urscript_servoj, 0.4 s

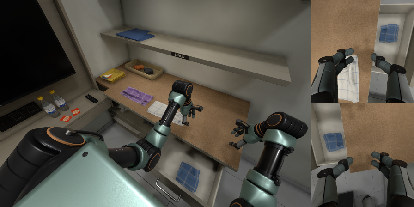R joints 32 -10 91 7 -111 9, 587 -112 960, 18 27 -95, 98 -5 17, 44, tips 0 -31 145, 12 30 146, -12 30 147. L joints 29 -9 96 7 -113 9, 571 122 960, 18 -27 -95, -98 -5 -17, 40, tips 0 29 145, 12 -28 146, -12 -28 147. Torso joints 741. Base. Head 35 45. Camera 121 46 1505, 58 40 -71, 57 -82 0
servoj([0.5514, -0.1807, 1.5898, 0.1160, -1.9381, 0.1625]) # right
rq_move(167) # right
set_thumb([0.000, -0.031, 0.145]) # right
set_index([0.012, 0.030, 0.146]) # right
set_middle([-0.012, 0.030, 0.147]) # right
servoj([0.5057, -0.1645, 1.6699, 0.1298, -1.9750, 0.1511]) # left
rq_move(175) # left
set_thumb([0.000, 0.029, 0.145]) # left
set_index([0.012, -0.028, 0.146]) # left
set_middle([-0.012, -0.028, 0.147]) # left
set_torso([0.741])
set_base([0.000, 0.000, 0.0000])
set_head([0.6092, 0.7853])

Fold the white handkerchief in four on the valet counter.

servoj([0.7557, -0.2031, 1.2909, 0.0184, -1.8826, 0.1500]) # right
set_thumb([0.000, -0.030, 0.145]) # right
set_middle([-0.012, 0.029, 0.147]) # right
servoj([0.6924, -0.1893, 1.4099, 0.0228, -1.9424, 0.1285]) # left
set_base([0.000, 0.000, 0.0002])
set_head([0.6080, 0.7857])
